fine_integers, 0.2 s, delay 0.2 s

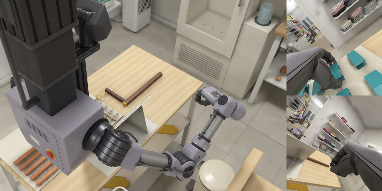R 601 -250 1142, 17 47 -87, 29 82 50, 0, tips 13 42 124, 21 52 125, 5 51 125, -12 41 60, -27 38 55. L 380 475 826, 0 5 -100, 1 -100 -5, 48, tips 15 -15 125, 23 -78 125, 5 -79 125, -11 -40 66, -27 -37 59. Base. Camera -385 -629 2231, 56 40 -73, 63 -78 5
60087,-25033,114236,5095,29049,7740,0,1285,4152,12389,2090,5248,12478,500,5062,12521,-1151,4107,6043,-2730,3842,5521,37990,47482,82567,-30911,-96,-5,4831,1462,-1513,12454,2333,-7824,12513,500,-7864,12532,-1131,-4005,6577,-2697,-3726,5940,0,0,0

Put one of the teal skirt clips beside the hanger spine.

60088,-25034,114239,5095,29049,7740,0,1283,4481,12255,2093,5195,12407,500,4875,12452,-1141,4136,6119,-2728,3844,5514,37990,47484,82729,-30911,-96,-5,3184,1549,-2324,12357,2334,-7556,12509,500,-7594,12451,-1131,-4005,6277,-2697,-3726,5640,-11,23,0
